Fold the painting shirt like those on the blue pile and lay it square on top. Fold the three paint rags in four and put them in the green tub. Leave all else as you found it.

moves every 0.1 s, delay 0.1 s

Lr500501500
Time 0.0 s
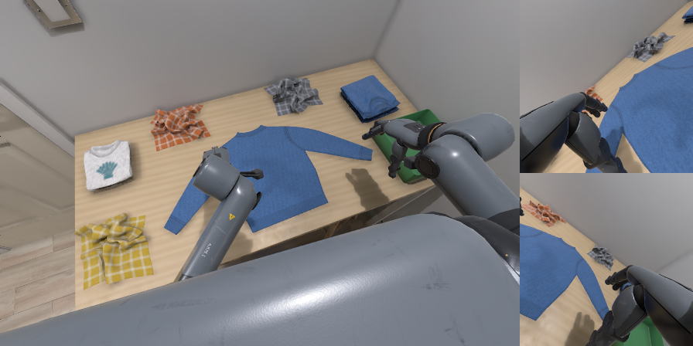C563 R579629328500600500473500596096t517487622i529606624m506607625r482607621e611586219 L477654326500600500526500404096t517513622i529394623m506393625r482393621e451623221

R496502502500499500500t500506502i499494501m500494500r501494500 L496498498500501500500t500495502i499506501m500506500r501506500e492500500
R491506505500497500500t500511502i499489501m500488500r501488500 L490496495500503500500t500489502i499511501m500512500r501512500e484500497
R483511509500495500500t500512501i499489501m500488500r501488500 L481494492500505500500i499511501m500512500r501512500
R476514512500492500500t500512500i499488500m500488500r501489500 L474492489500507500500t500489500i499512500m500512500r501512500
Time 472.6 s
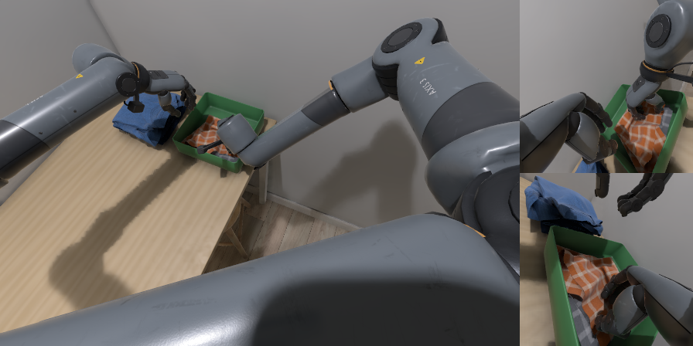C563 R477662354500600500472500596030t517524624i526570625m506570625r485570621e560563327 L449626363502600507425506434022t517472623i525433625m506434624r486433621e390574265

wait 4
R500501500
hold
Rt501499500
R500501500
hold
hold
hold
R500501500499500500500
hold
hold
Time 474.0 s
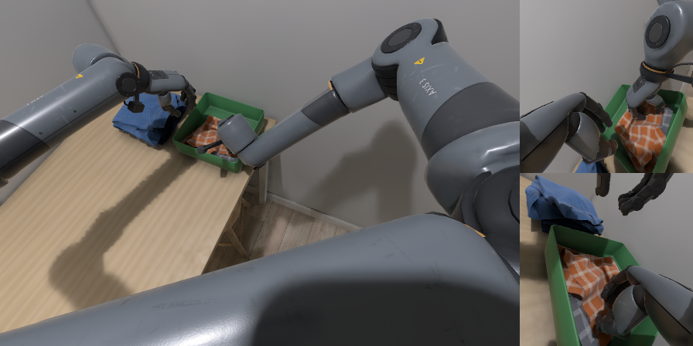C563 R476662354500600499472501596030t517524623i526570625m506570625r485570621e560563327 L449626363502600507425506434022t517472623i525433625m506434624r486433621e390574265

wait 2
Rt500503500i500496500m500496500r500496500
Rt500504500i500495500m500494500r500495500
Rt500504500r500494500
Rt500504500i500495500m500494500r500494500
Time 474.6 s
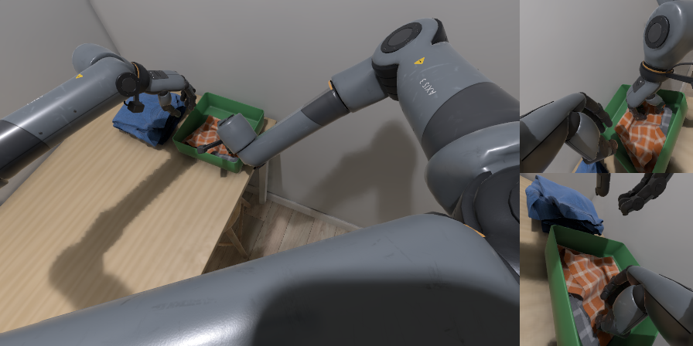C563 R476662354500600499472501596024t516525623i525566625m506566625r486567621e560563327 L449626363502600507425506434022t517472623i525433625m506434624r486433621e390574265

R500502501t500504500i500495500m500494500r500494500
Rt500504500i500495500m500494500r501494500
R501501501t501505500i500495500m500494500r501494500
Rt501506500i500495500m500494500r501494500
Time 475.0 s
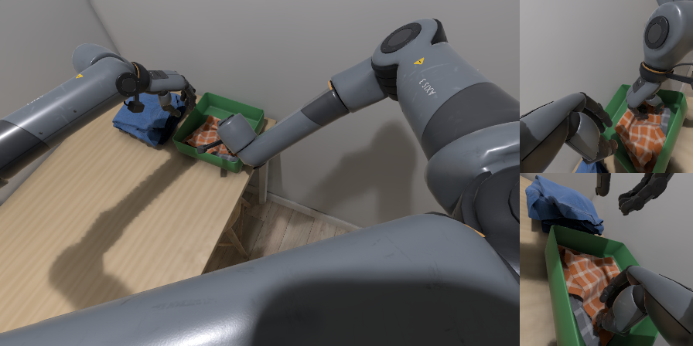C563 R476662354500600499472501596015t516529624i525560625m506559625r486559621e560563327 L449626363502600507425506434022t517472623i525433625m506434624r486433621e390574265

Rt501506500i499495500m500494500r501494500
Rt500506500i499494500m500493499r501494500
Rt500507500i499494500m500493499r501494500
R500501500t500507499i499494499m500493499r500494499
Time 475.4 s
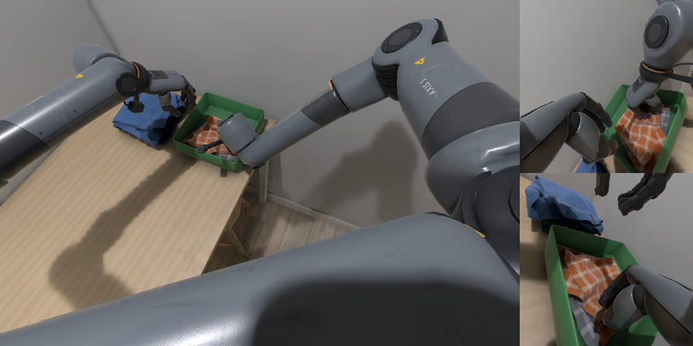C563 R477662354500600499472501596004t517533624i524555625m506553625r487552622e560563327 L449626363502600507425506434022t517472623i525433625m506434624r486433621e390574265

Rt500507500i499494499
Rt501506498i500497499m500498499
Rt502517495i499491497m500495498
Rt503528489i499484493m500491495
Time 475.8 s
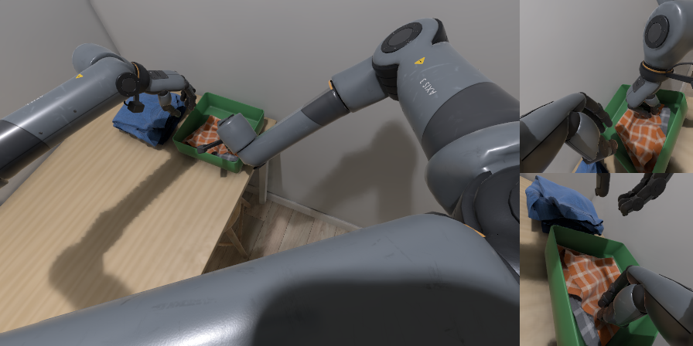C563 R476662354500600499472501596000t516534625i524550625m506550625r487547621e560563327 L449626363502600507425506434022t517472623i525433625m506434624r486433621e390574265

Rt504533486i499483493m500489495
Rm500489494
hold
Rt506534486m500487494
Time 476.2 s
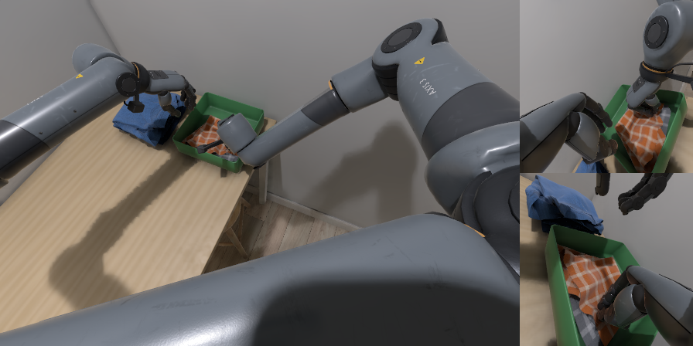C563 R476662354500600499472501596000t515534625i523547624m506551626r487547620e560563327 L449626363502600507425506434022t517472623i525433625m506434624r486433621e390574265

R501502501
Rm500488494
hold
R500501501
hold
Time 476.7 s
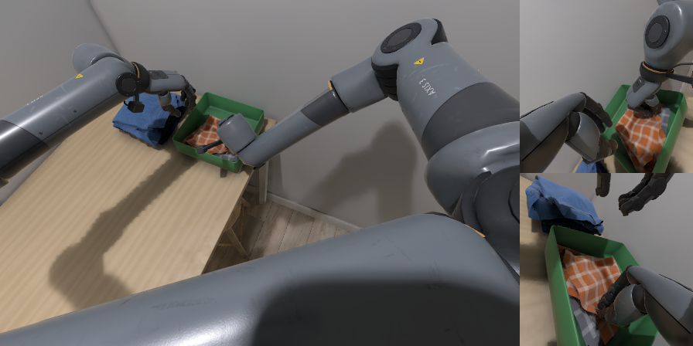C563 R476662354500600499472501596000t513536624i523547624m506551626r487547620e560563327 L449626363502600507425506434022t517472623i525433625m506434624r486433621e390574265

hold
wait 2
R500498501 L497499496500499500500
R500495501 L495497491499497500500
R500490502500499500500 L492495486499496500500
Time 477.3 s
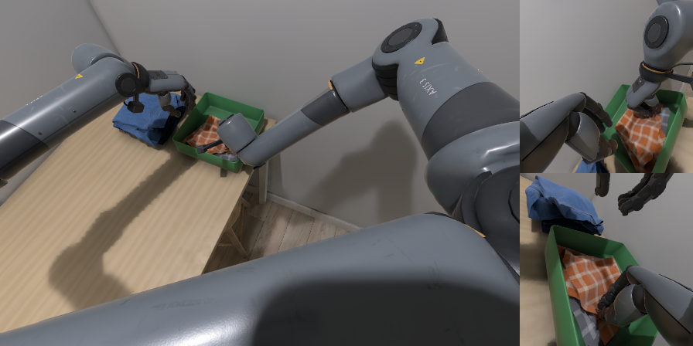C563 R476661354500600499472501596000t514536624i523547624m506551626r487547620e560562327 L448626362502600506426506433022t517472623i525433625m506434624r486433621e389573263

R500485502 L490494482499495500500
R501482502 L489493478498494500500
R500481502 L488493476497493500500e486489479
R499480504501500500500 L487494475497492501500
